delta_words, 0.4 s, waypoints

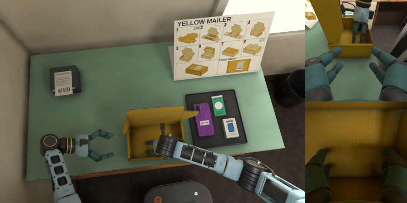R 59 1087 161, -1 99 15, 100 0 9, 112, tips 18 -66 131, 19 66 131, -19 66 131, -19 -67 131. L -161 1001 150, 91 41 7, 7 0 -100, 58, tips 19 37 132, 19 -37 131, -19 -37 131, -19 37 131. Base. Camera 1104, 1 95 32, 100 -1 0

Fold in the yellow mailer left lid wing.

R down 8 tipaway 0t500500500i500500500m500482505r500512504 L right 15 up 24 away 64 ccw 7 tipright 2 close 14t500494499i500507500m500507500r500492500 B500500500
